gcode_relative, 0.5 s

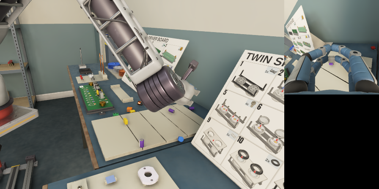R 548 -623 127, 95 -8 -32, -22 -87 -43, 0, tips 18 -8 144, 18 6 143, -18 14 146, -18 -16 146. Base. Camera -45 -692 339, 87 32 -37, 35 -94 0

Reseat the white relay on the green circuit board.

G91 G1 X-28.7 Y23.1 Z-25.2 A-19.1 B-7.0 C-25.3 S0.0
M100 (thumb) 0.0 7.3 -2.4
M100 (index) 0.0 -9.9 -4.3
M100 (middle) 0.0 -10.2 -3.6
M100 (ring) 0.0 9.2 -3.7
